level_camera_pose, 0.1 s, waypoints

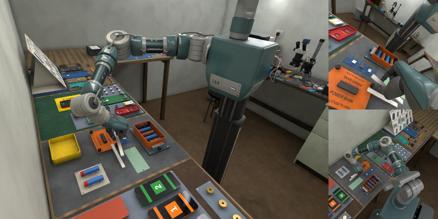R -148 529 621, -1 100 5, 87 -1 49, 1, tips 17 34 124, 16 56 125, 7 45 62, -10 43 55, -22 42 51. Base. Camera 591, 4 52 85, 100 -8 0
R463632405499600505587499549001t500500500i500500500m500500500r500500500l500500500 B500500500

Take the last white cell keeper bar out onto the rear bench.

R453636395500600507588497548000t501513496i502487495
